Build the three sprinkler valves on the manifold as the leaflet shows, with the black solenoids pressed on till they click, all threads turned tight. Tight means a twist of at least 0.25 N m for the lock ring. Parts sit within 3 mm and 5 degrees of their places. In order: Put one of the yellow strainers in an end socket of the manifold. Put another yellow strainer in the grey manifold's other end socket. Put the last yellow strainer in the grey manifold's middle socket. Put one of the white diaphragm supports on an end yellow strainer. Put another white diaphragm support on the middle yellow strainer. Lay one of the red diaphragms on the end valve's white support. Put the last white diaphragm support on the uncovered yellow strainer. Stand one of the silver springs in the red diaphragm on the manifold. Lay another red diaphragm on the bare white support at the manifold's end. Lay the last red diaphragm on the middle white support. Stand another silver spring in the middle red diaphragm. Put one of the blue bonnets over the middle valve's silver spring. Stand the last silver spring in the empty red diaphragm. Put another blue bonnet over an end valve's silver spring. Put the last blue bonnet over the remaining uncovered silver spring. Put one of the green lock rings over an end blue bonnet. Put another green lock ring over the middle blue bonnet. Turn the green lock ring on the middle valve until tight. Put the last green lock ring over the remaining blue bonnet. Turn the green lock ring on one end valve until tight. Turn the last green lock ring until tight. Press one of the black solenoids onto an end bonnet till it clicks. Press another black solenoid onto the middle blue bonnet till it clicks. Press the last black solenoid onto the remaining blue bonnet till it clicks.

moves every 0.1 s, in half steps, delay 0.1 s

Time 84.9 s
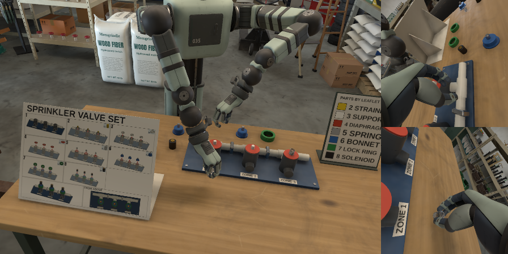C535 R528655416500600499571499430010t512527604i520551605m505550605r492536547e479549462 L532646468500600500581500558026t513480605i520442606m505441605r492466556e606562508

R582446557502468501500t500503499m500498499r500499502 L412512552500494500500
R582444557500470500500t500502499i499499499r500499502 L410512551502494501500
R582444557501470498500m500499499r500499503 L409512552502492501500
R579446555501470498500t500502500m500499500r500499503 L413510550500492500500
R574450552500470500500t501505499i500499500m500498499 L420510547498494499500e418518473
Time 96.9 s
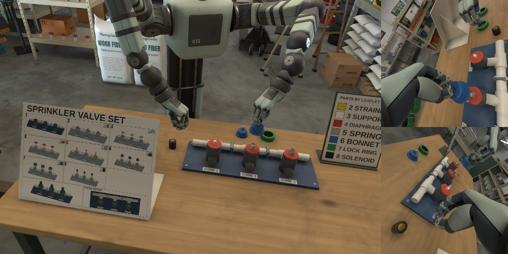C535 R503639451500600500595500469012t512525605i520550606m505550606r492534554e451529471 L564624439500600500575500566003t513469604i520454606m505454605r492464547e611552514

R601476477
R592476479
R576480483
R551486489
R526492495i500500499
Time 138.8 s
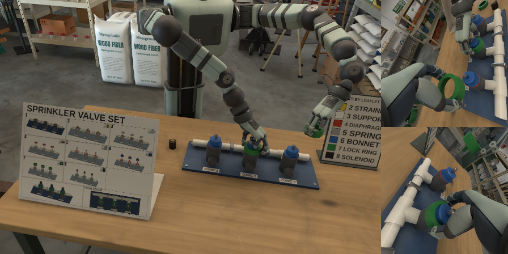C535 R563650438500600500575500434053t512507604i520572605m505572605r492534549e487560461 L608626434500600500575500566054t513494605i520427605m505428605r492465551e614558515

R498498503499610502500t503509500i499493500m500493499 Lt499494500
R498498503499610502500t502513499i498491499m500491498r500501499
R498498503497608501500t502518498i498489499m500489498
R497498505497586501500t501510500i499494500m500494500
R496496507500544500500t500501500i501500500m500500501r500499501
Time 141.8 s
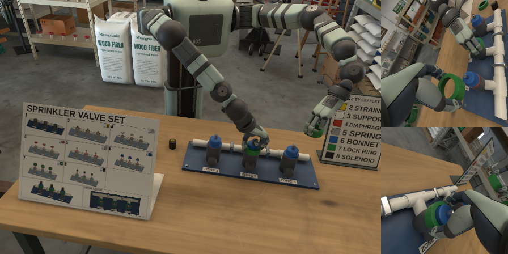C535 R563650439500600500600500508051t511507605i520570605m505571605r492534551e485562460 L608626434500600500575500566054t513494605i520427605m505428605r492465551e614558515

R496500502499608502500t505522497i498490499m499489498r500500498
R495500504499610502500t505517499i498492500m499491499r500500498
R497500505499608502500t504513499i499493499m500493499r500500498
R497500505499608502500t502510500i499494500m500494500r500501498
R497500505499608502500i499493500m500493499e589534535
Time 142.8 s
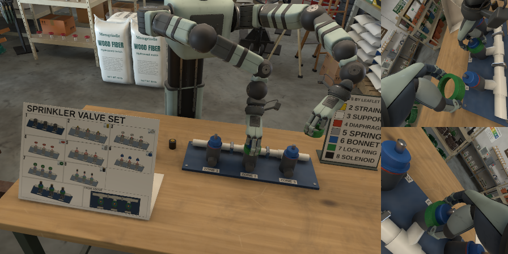C535 R563651438500600500485500401054t513506605i520572605m505573606r492535547e513569476 L609626434500600500575500566054t513494605i520427605m505428605r492465551e614558515

Ri500501500m500501500
R495500504500476500500t501499500i500501500
R496500502500432500500t501498500i500501500m500501500e436476447
R496500502502402501500t500495500i500504500m500505500
R494500501503394499500t500495500i500506500m500506500r500500503
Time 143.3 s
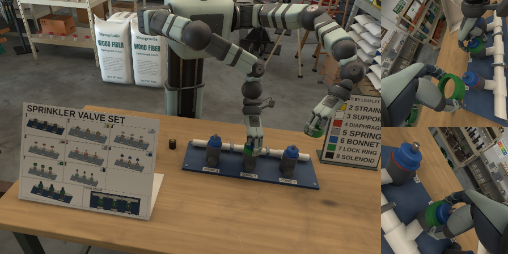C535 R563651439499600500528500404060t514503605i520576605m505576606r492534548e502563468 L609626434500600500575500566054t513494605i520427605m505428605r492465551e614558515

R494500501501392498500t499496500i500504500r500499505
R498498503501390498500m501501500r500499505
R499498502503392499500r500500504
R500498500504390498500r500500503
R498496499502390497500
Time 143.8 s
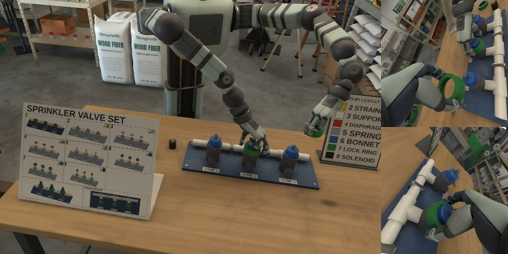C535 R563651439499600500596501473068t513499605i520580605m506580606r492534554e485559461 L608626434500600500575500566054t513494605i520427605m505428605r492465551e614558515

R497498498501392498500
R498498499501396498500t500503500i500497500m500497500
R499498502501406498500t500504500i500496500m500494500
R496498502500418500500t500504500i500496500m500496500
R495498504502448501500t500504500i500496500m500495500
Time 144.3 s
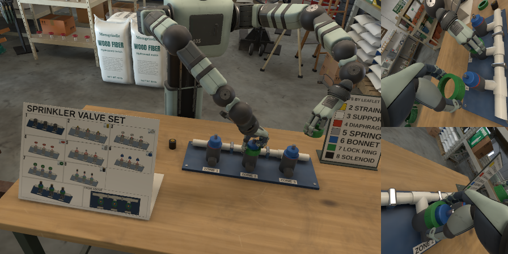C535 R563651438501600499580500560060t513503605i520576605m506575606r492533555e495570464 L608626434500600500575500566054t513494605i520427605m505428605r492465551e614558515

Rt500504500i500495500m500495500
Rt500499500i500495500
Rt500507500i500498500m500498499
R498498503500506500500t501521498i499493500m500492498r500500498
R498498503500534500500t502534494i499486499m499486497
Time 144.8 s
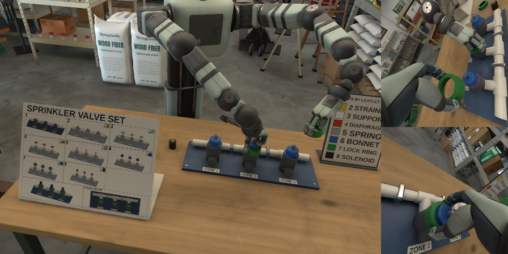C535 R563651439500600500576500566053t513505605i520571605m506571605r492533555e497573464 L608626434500600500575500566054t513494605i520427605m505428605r492465551e614558515

R498498503498568499500t502533494i499486499m499485497r500500497
R498498503498590499500t502531494i499485498m499484497e443454479
R498498503500602500500t501526496i499488499m500487498r500500498
R498498503499608502500t502522497i499490499m500489498r500500498
R498500503499608502500t502517498i499492499m500491498r500500498
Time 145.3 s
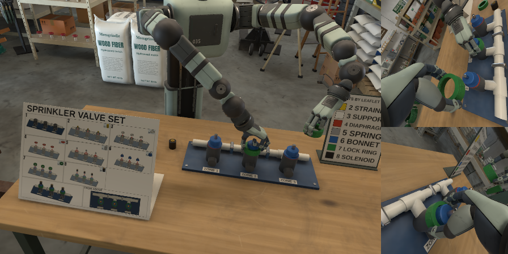C535 R563651439500600500599500488051t512507605i520570606m505571605r492533551e485560460 L608626434500600500575500566054t513494605i520427605m505428605r492465551e614558515

R496500502499608502500t503514499i499494500m500492499r500500498
R496498502499610502500t503512499m500493499r500500498e544502516
R496498502497610501500t502510500i499494500r500501498
R496498502497610501500t501511500i499492500m500491499
R498498503499610502500t501513499i499491499m500490499
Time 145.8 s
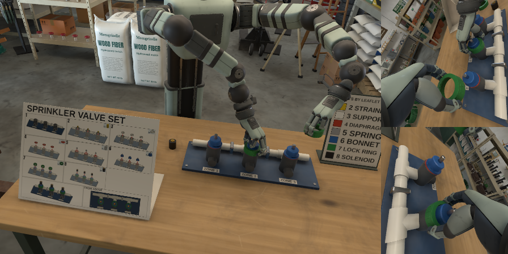C535 R563651438501600500542500409052t513507605i520572606m505572605r492534548e497561466 L608626434500600500575500566054t513494605i520427605m505428605r492465551e614557515

R496498502499610502500t501518498i499489499m500488498r500501499
R495498504499586502500t500510500i500495500m500495500
R496496507499542502500t500501500i500501500m500501500r500499500e549522542
Rt500499500i500501500m500501500r500499501e521502520
Ri500501500m500501499
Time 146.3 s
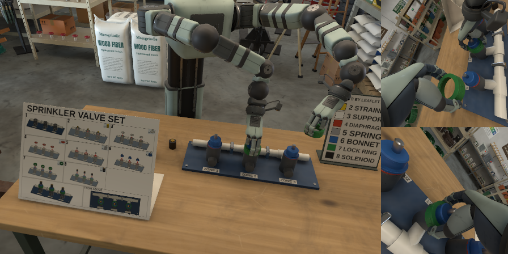C535 R563651439500600500485500401055t513506605i520573605m506574606r492534548e514568477 L609626434500600500575500566054t513494605i520427605m505428605r492465551e614557515

R496498502500476500500t500499500i499501500e477494481
R496500502502432501500t500498500m500501500
R496500502503402499500t500495500i500504500m500505500
R496500502503392499500t500495500i500506500m500506500r500500503
R496500502501392498500i500504500m500504500r500499505
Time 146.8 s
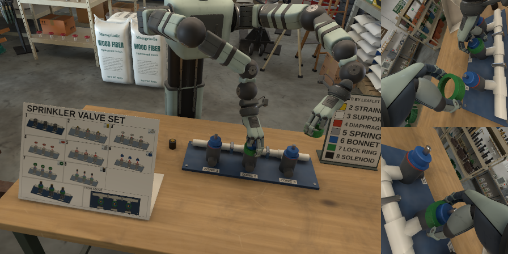C535 R563651439499600500547500412064t513502605i520578606m506579605r492534549e498560466 L608626434500600500575500566054t513494605i520427605m505428605r492465551e614558515

R496498502502392497500m500501500e422488466
R499498502504392498500r500500504
R499498502501392498500
R498498499501390498500
R497500501503390499500
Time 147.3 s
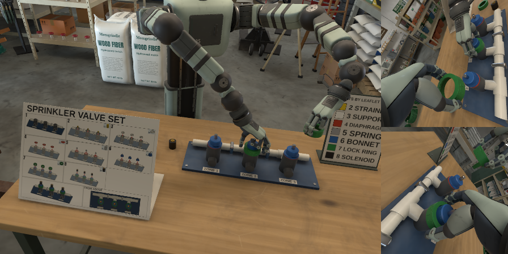C535 R563651439500600499600500493067t513500605i520579606m506580605r492534555e486559461 L608626434500600500575500566054t513494605i520427605m505428605r492465551e614558515

R497498501501396498500t500502500i500497500m500497500
R497498501501408498500t500504500i500494500m500495500
R499498502501418498500i500496500m500495500
R498498503502448501500t499504500i500496500m500495500
Rt499504500i500496500m500495500
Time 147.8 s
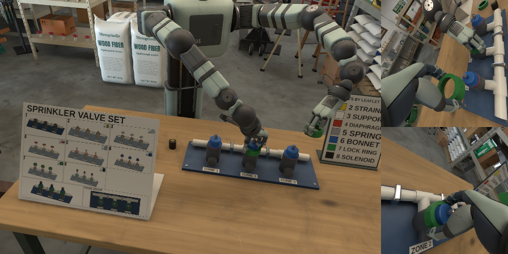C535 R563651438500600500575500566058t513503605i519574605m505574605r492534555e497573465 L608626434500600500575500566054t513494605i520427605m505428605r492465551e614558515

R495498504500498500500t499501500i501500500m500499500
Rt500512500i500496500m500496499r500500499
R498498503500504500500t501526497i499489499m500489498r500500498
R498498503500534500500t502536492i499483498m499484496r500500497
R498498503500568500500t502534493i499485499
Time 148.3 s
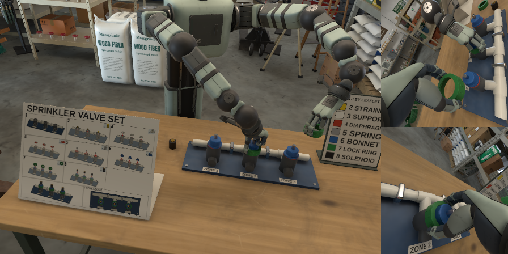C535 R563651438500600500581500559051t513507605i520571605m505571605r492534553e495570464 L608626434500600500575500566054t513494605i520427605m505428605r492465551e614558515

R498498503498588499500t502532493i499484498m499483497r500500498e449450480
R498498503498598499500t502527495i499487499m500486498r500500498
R498500503499606502500t502522497i499489499m500489498r500500498
R498500503499610502500t502517498i499492499m500491498r500500498
R498500503499608502500t502512499i499494499m500493499r500500498e515492507
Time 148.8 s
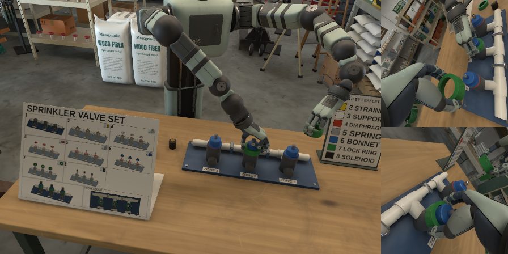C535 R563651439500600500596500470052t512507605i520571605m505572605r492534550e486558461 L608626434500600500575500566054t513494605i520427605m505428605r492465551e614558515

R498500503499608502500t502508500i499496500m500494500r500501498
R496498502499608502500t502507500m500495500
R496498502497610501500t502509500i499495500m500493499
R498498503497610501500t501513499i499492500m500491499r499501499
R498498503499608502500t501519498i499489499m500488498
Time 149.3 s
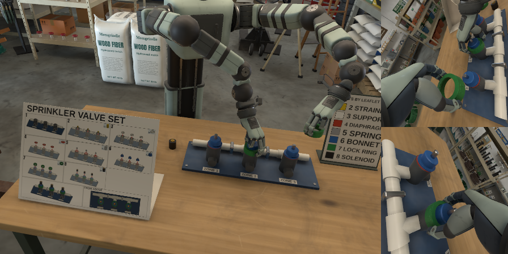C535 R563651438500600500525500403053t513506605i520572605m505572605r492535548e503563469 L608626434500600500575500566054t513494605i520427605m505428605r492465551e614558515

R495498504499590502500t501512499i499494500m500493499
R495496504499548502500t501502500i500499500m500499500r501499501
Rt500499500i500501500m500501500
R495498504i500501500m500501500
R495498504500484500500t500499500i500501500m500501500
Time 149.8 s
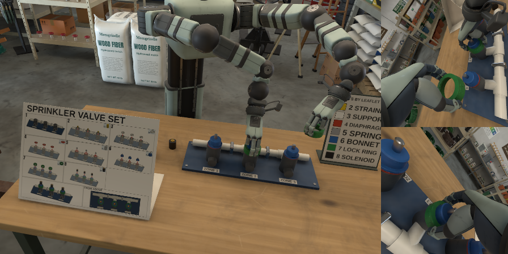C535 R563651438499600500485500401056t513505605i520573605m506574606r492534548e514569477 L608626434500600500575500566054t513494605i520427605m505428605r492465551e614557515

R496500502500442500500t500499500i500501500m500501500e446476455
R496500502501406498500t500496500i500504500m500504500
R496500502504394498500t500495500i500506500m500506500r500500503
R496498502503392499500i500504500m500504500r500499505
R498498503503392499500
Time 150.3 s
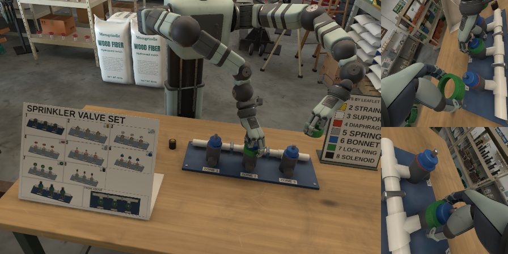C535 R563651439499600500560500420066t513501605i520579605m505579606r492534551e494559464 L608626434500600500575500566054t513494605i520427605m505428605r492465551e614558515

R498498503501390498500r499500504e439502474
R499498502502390497500
R498498499502392497500t500502500i500497500m500498500r500500502
R498498499501390498500t500505500i500495500m500496500
R497498501501406498500m500495500
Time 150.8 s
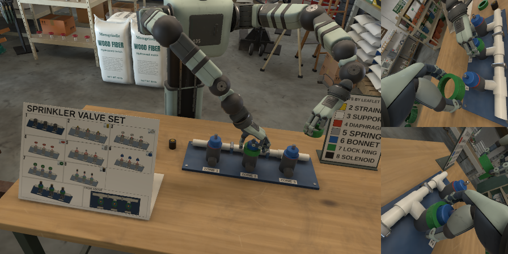C535 R563651439500600500600500510063t513502605i520576605m505578606r492534555e487561461 L608626434500600500575500566054t513494605i520427605m505428605r492465551e614558515

R497498501501450498500t500504500i500495500m500495500
R497498501500486500500t500504500i500495500m500495500
Rt500502500i500499500m500499500
Rt500514499i499495500m500495499r500500499
Rt501527496i499488499m500488497r500500497
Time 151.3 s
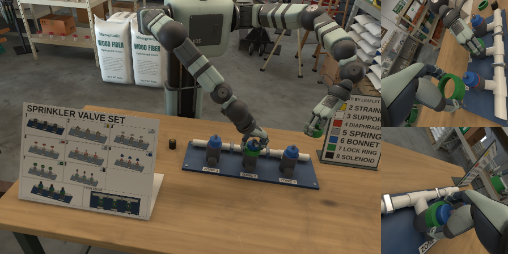C535 R563651439500600500595500532054t513506605i520572605m505573606r492534555e489564462 L608626434500600500575500566054t513494605i520427605m505428605r492465551e614558515

Rt502534493i499484498m500484496
R500498500t501529495i499486499m500486497
Rt500527496r500500498
Rt499521497i499489499m499489498r500500498
Rt499516498i499492499m500492499r500500498
Rt499512499i499494500m500494500r500500498
R500498500500502500500t499510500i499496500m500495500r500500498
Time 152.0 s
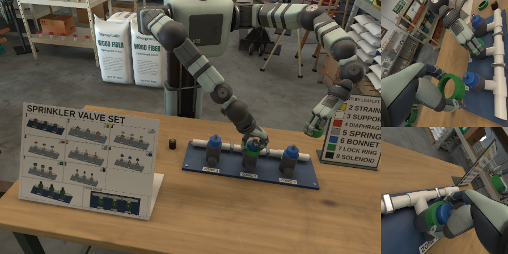C535 R563651439500600500595500531052t514506604i520571605m505572605r492534550e489564462 L608626434500600500575500566054t513494605i520427605m505428605r492465551e614558515

R500498500500536500500t498510500r500501498
R498498499500580500500t499512500i499495500
R497500501497604501500t499518499i499493500m500493499e475480494
R497500501497610501500t500521497i499491499m500491498r500501499
R496500500497610501500t500522497i499490499
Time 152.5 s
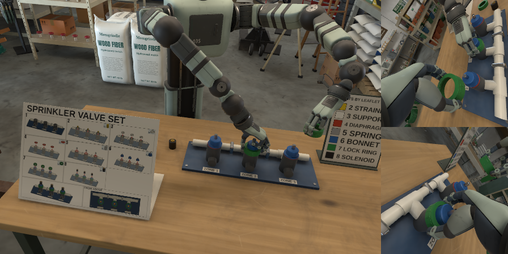C535 R563651439500600500596500473052t512506605i520571605m506572605r492535548e485560461 L608626434500600500575500566054t513494605i520427605m505428605r492465551e614558515

R497500498497610501500t502520497m499490498
R498498499497608501500t501517498i499491499r499501499
R496498500497608501500t501515499i499492500m499492499
R496498500499608502500t501514499i499494500m500493499
R496498500499606502500t501512500m500494500
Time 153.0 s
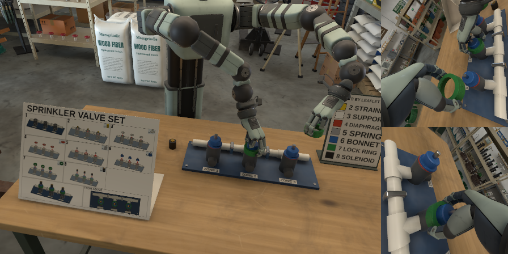C535 R564652438500600500527500404052t513506604i521571605m505572605r491536547e505565470 L609626434500600500575500566054t513494605i520427605m505428605r492465551e614558515

R493496503497572501500t500506500i500498500m500497500
R493496503498530499500t500501500i500501500m499500500e532510529
Rt500499500m500500499
R493496503500498500500
R494498501499468502500t501499500i500501500m500501500e471492475
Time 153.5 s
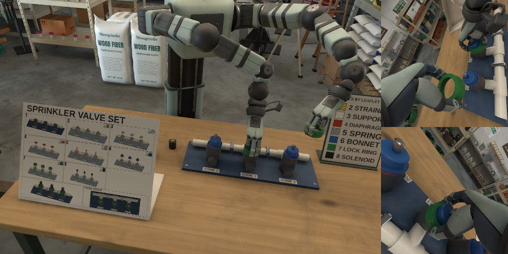C535 R563652438500600500485500401055t512505604i521572605m505573605r491536547e514568477 L608626434500600500575500566054t513494605i520427605m505428605r492465551e614557515

R497500501500426500500t500498500i500502500m500502500
R496500502503402499500t500494500i500506500m500505500r500499501
R493498503503396499500i500506500m500505500r500499504
R496498502501396498500t500497500i499504500
R498498503501396498500r501499505
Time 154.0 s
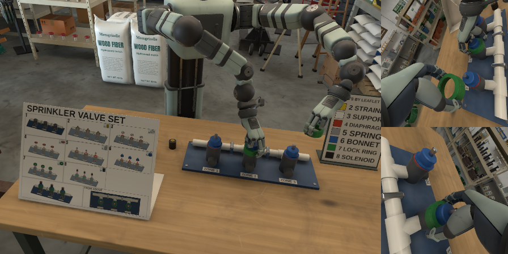C535 R563652438499600500556500417066t513499605i521579605m505578605r491535549e494559464 L608626434500600500575500566054t513494605i520427605m505428605r492465551e614558515

R498498503501394498500r501499504e446504477
R499498502502394497500m500499500r500499504
R497498501504396498500t500504500i500496500m500496500
R497498501501396498500t500505500i500495500m500495500r500500502
R499496502501426498500m500495500
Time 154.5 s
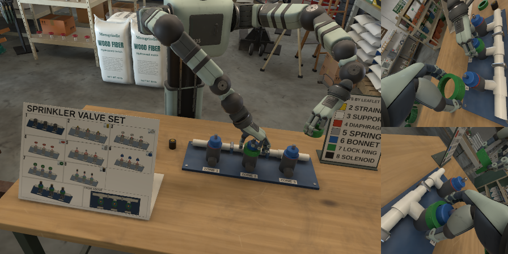C535 R563651438500600500600500500063t513501605i520577605m505577605r491534555e488561461 L608626434500600500575500566054t513494605i520427605m505428605r492465551e614558515

R498498503501468498500t500505500i500495500m500495500
R498498503t500505500i500495500m500496500
Rt500505500i500498500m500498500
R497498501500502500500t501518499i500494500m500493499r500500498
R497498501500524500500t502530495i499487499m500486497
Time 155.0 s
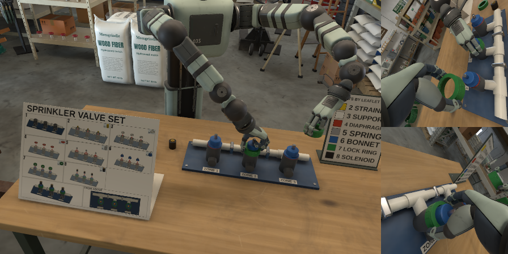C535 R563651439500600500597500524054t513505604i520572605m505572605r492534556e489563461 L608626434500600500575500566054t513494605i520427605m505428605r492465551e614558515

R499498502500554500500t502535492i499484498m500483496r500500497
R499498502499570502500t503532494m499484497
R499498502497574501500t504532493i498484498m499482496r500500498e494492499
R498498499497578501500t505527495i498487499m499485497r500500498
R497498498500580500500t508522497i498490499m499488498r500500498
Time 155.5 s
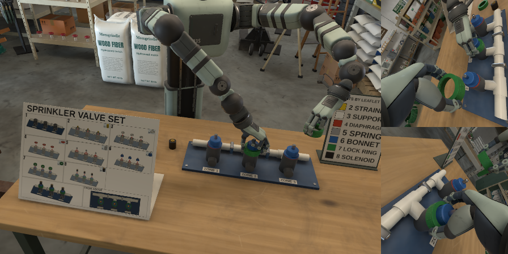C535 R563652439500600500595500470051t507508604i521570605m506572605r492534552e486559461 L608626434500600500575500566054t513494605i520427605m505428605r492465551e614558515

R497498498497580501500t511516499i498493500m498490499r500500498
R495498497497582501500t515512500i497496500m497492499r500500498
R494498494497560501500t513508501i496498500m497493500r500500498
R497498501500526500500t512507500r500501498
R499498506t513511500i497494499m499493499
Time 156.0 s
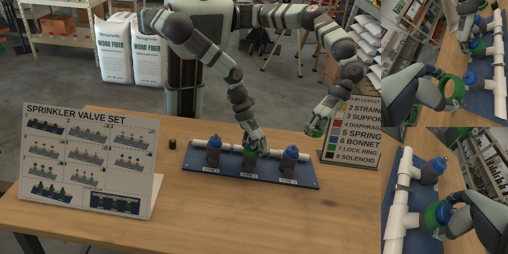C535 R563652438500600499561499421051t506507604i520571605m505570605r492534549e493559464 L608626434500600500575500566054t513494605i520427605m505428605r492465551e613558515

Rt514519498i498490499m500492498r500501500
R504498509500502500500t513521498i498488499m500491498r500501500
R504498509500522500500t514519498m500492498r500501499
R504498509503548499500t514517499i498490500m499493499
R506498509501562498500t514515499i498492500
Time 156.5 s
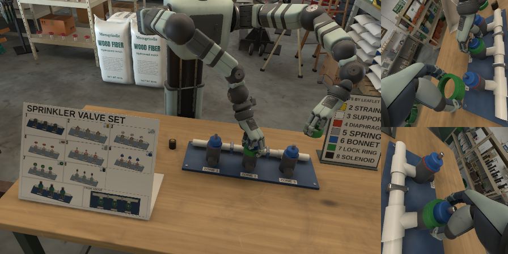C535 R562652437499600499551499414050t507508604i520571605m505569605r492536547e497560466 L608626434500600500575500566054t513494605i520427605m505428605r492465551e614558515

R508498510500566500500t513514499m499495499
R508498510500550500500i498492499m500496499e546532528
Rt513513499m500497499
Rt514511500i499494499
Rt513509501i499495500m500497500
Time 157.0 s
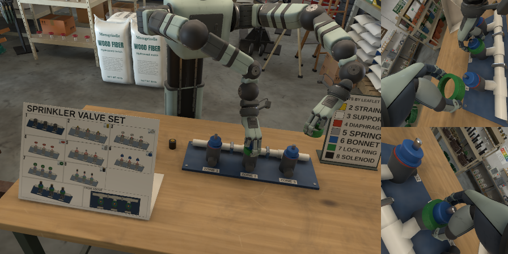C535 R562652438499600499515499401049t504508604i519571605m504569605r492536547e505565470 L608626434500600500575500566054t513494605i520427605m505428605r492465551e614558515

R508498510501504498500t512507501i499496500m500498500
R509498508501514498500i499495500
R509498508501530498500t514509500i499493500m500496499
R509498508501538498500t516514500i499492500m500495499
R509498508501540498500t517515499i499491499m500495499
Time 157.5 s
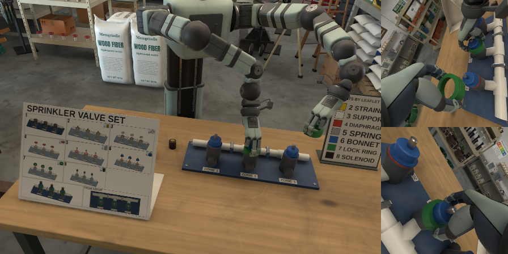C535 R562651438499600499501499400050t505507604i519571605m504568605r492536547e510567474 L608626434500600500575500566054t513494605i520427605m505428605r492465551e614558515

R507498507501530498500t515517499
Rt516518498i498490499m500494499
Rt516516499i498491500
Rt515515499
Rt512513500i498492500m499495499
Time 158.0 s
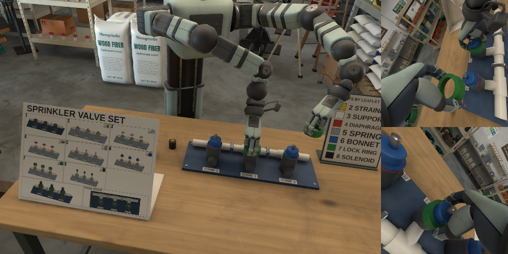C535 R562651438499600499485499401049t505508604i520571605m504569605r492536547e514569476 L608626434500600500575500566054t513494605i520427605m505428605r492465551e614558515

Rt506506501i499497500m500498500
R507500504501500498500t501500500i500500499m501500500
R505500503501498498500t501499500i500501500m500501500
hold
Rt502500500i500501500m500501500
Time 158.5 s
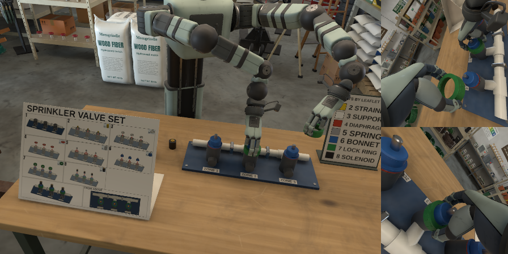C535 R563651438500600499486499401053t503506603i520573605m504571605r492536547e514569476 L608626434500600500575500566054t513494605i520427605m505428605r492465551e614558515

Rt502499500i500502500m500502500
R501500503503470499500t504495501i500505500m501506500r500499501
R501500503502432501500t507492501i500506500m501509500r500499504
R493500503502410501500t507495501r500499504
R493500503503404499500m501503500r500499505
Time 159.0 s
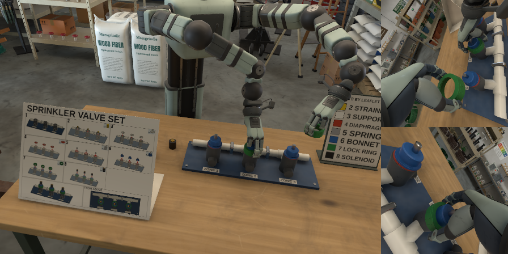C535 R563652438499600499528500404068t509499604i520579605m505580605r492535550e503563469 L609626434500600500575500566054t513494605i520427605m505428605r492465551e614558515

R495500504504404498500t503501500r500499504
R498498503503402499500t502500500i500499500r500499504e428488468
R501498503501402498500t501503500i500496500m500496500
R499498502502404497500t500505500i500495500m500493500
R497498501501430498500t500505500i500495500m500495500
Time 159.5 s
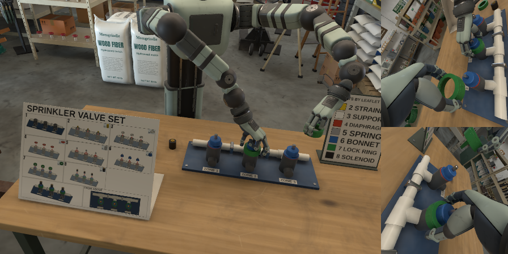C535 R563652439500600500592500462062t512501605i520576605m505577605r492534555e486558461 L608626434500600500575500566054t513494605i520427605m505428605r492465551e614558515

R497498501501470498500t500505500i500495500m500495500
Rt500505500i500496500m500496500
Rt500502500i500499500m500499500
Rt501516499i500493500m500493499r500500499
R496498502500504500500t502529496i499486499m500487498r500500497
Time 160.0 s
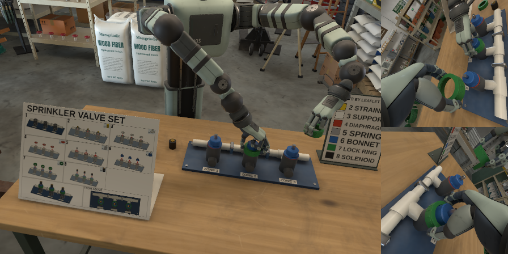C535 R563652438500600500597500474054t512506604i520572605m505572605r492534555e486559461 L608626434500600500575500566054t513494605i520427605m505428605r492465551e614558515

R498498503500512500500t503536492i499482498m499483496
R499498502500536500500t503533493
R499498502497562501500i498482498m499482496r500500498
R498498499497578501500t507529495i498484498m499484497r500500498e533506511
R496498495497580501500t514524497i497488499m498487498r500500498
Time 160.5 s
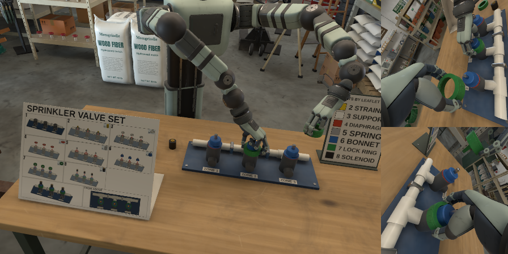C535 R564652440500600500579500439049t500509603i522568605m507572605r492534551e489558462 L609626434500600500575500566054t513494605i520427605m505428605r492465551e614558515

R493498493499560502500t521518499i497493499m497490498r500500498
R489498491499530502500t521513501i496497500m496492499r500500498
Rt519508501i495498500m498494499r500500498
Rt514506501m499496500r500501498
R500498507500504500500t512510500i496492499m500496499r500501499
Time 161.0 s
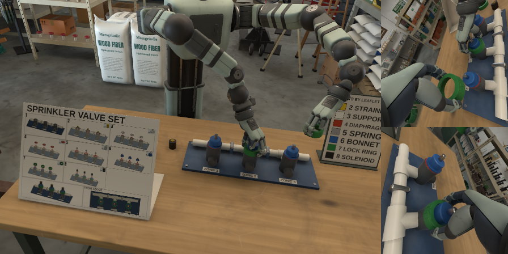C535 R562651437500600500561500420051t508508604i521572606m505570605r492534548e493559464 L608626434500600500575500566054t513494605i520427605m505428605r492465551e613558515

R504498509500522500500t512517499i497488499m500493499r500502500
R504498509500548500500t513522497i498486498m500491498r500501500
R505498510500564500500t514521497i498487499
R506498509500566500500t517519498i498489499m499493499r500501499
R510496511501548498500t517514499i497491499m499497500
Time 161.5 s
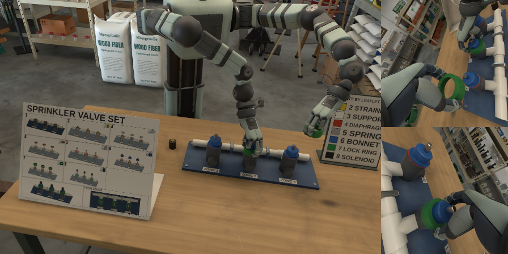C535 R561652437499600499524500403044t503511603i520569605m505566604r492536548e503563469 L608626434500600500575500566054t513494605i520427605m505428605r492465551e614558515

R513496513499524497500t516508501i498495500m499501501
Rt515504501i499496500m500503501
Rt514501501i500498500m501503500
R517498510t513499501m501503500r500499501
R514498508503512499500t509501501i501498500m501502500r500499503
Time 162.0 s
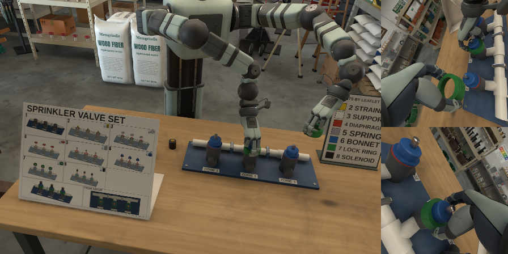C535 R561651438499600499514499401050t506507604i518572605m504569605r492536547e506564471 L608626434500600500575500566054t513494605i520427605m505428605r492465551e614558515

R510498506501528498500t510505501i501495500m501499500r500499503
R507500507501536498500t511512500i500493500m500496500
R505500508501538498500t508522498i500489499m500491498
R503500507501528498500t509532494i499484498m499486497r500500499
R500500504500514500500t508532494m499484496r500500498
